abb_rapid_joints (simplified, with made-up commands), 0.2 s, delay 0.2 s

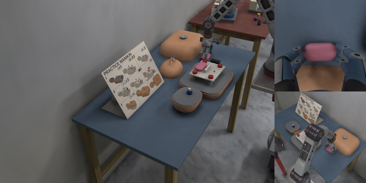R joints -9 26 118 0 36 -86, 784 71 26, 1 0 -100, -8 100 0, 81, tips 19 -49 147, 18 48 147, -18 48 147, -18 -49 147. Torso joints 311. Base. Camera 129 1859 1108, 47 -65 -60, -83 -55 -5
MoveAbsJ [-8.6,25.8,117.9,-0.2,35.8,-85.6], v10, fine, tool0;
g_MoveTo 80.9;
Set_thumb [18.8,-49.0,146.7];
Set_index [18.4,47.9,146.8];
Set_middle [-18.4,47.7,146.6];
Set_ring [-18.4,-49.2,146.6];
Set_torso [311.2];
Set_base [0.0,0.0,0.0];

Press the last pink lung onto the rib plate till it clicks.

MoveAbsJ [-10.6,18.7,115.7,-0.6,45.4,-82.8], v300, fine, tool0;
g_MoveTo 66.3;
Set_thumb [18.5,-39.4,146.4];
Set_index [18.4,31.8,145.7];
Set_middle [-18.4,30.8,145.5];
Set_ring [-18.4,-31.1,145.5];
